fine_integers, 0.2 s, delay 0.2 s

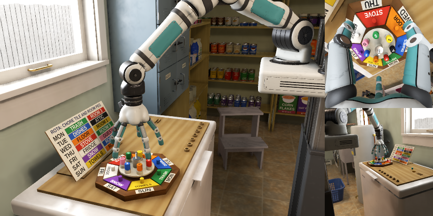R 546 418 132, 0 0 -100, -100 6 0, 158, tips 0 -90 146, 86 -28 146, 53 73 147, -53 73 147, -86 -28 147. Base. Camera 162 1226 568, 31 -89 -32, -94 -33 -1
54649,41769,13180,21567,-22831,-3,15810,0,-9012,14637,8557,-2777,14624,5266,7280,14698,-5266,7254,14692,-8550,-2811,14674,0,0,0

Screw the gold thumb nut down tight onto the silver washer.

56153,35647,13033,20730,-23567,1,13442,0,-7354,14674,7003,-2271,14684,4356,6033,14702,-4365,6024,14692,-7071,-2296,14704,3,1,0
